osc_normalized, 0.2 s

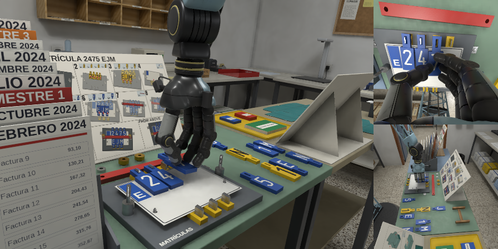R 619 201 83, 0 -1 -100, 25 -97 1, 12, tips 0 -17 175, 30 3 172, 0 18 180, -30 18 180. Base. Camera 97 511 335, 82 -49 -29, -49 -87 9

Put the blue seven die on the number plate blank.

[-0.003, 0.004, -0.021, 0.000, 0.001, 0.007, 1.00, 0.000, 0.000, 0.000, 0.000, 0.000, 0.000, 0.000, 0.000, 0.000, 0.000, 0.000, 0.000, 0.000, 0.000, 0.000]
